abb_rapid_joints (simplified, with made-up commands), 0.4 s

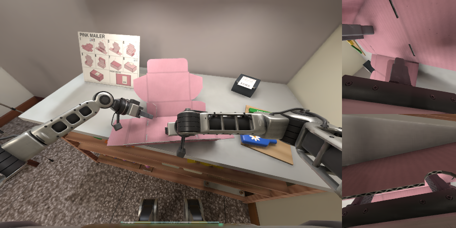R joints 61 26 -89 117 34 -89 85, 401 -40 18, 45 4 -89, -9 100 0, 100. L joints 39 44 -51 97 88 -55 -2, 472 100 38, 19 -71 -67, 59 63 -50, 0. Torso joints 389. Base. Head 0 49. Camera 116 0 459, 66 0 -75, 0 -100 0
T_ROB_R: MoveAbsJ [60.5,26.4,-88.8,116.8,34.4,-88.7,84.9], v10, fine, tool0;
T_ROB_R: g_MoveTo 99.5;
T_ROB_L: MoveAbsJ [39.4,44.4,-51.3,96.7,88.3,-55.2,-2.5], v10, fine, tool0;
T_ROB_L: g_MoveTo 0.0;
Set_torso [388.6];
Set_base [0.0,0.0,0.0];
Set_head [-0.1,48.7];

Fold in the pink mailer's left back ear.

T_ROB_R: MoveAbsJ [59.9,26.3,-89.4,115.3,34.4,-87.5,84.4], v20, fine, tool0;
T_ROB_R: g_MoveTo 99.8;
T_ROB_L: MoveAbsJ [33.6,57.7,-44.6,100.2,101.9,-60.5,-11.0], v300, fine, tool0;
T_ROB_L: g_MoveTo 0.2;
Set_torso [387.7];
Set_base [0.1,0.1,0.0];
